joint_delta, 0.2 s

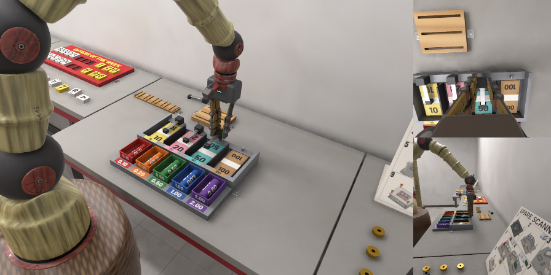R joints -15 10 33 93 0 45 -10, 555 146 64, -1 0 -100, 42 -91 0, 23. Torso joints 191. Base. Camera 93 -507 630, 43 68 -60, 86 -51 4

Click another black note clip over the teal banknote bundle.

R499503504500499487502490 B500500500
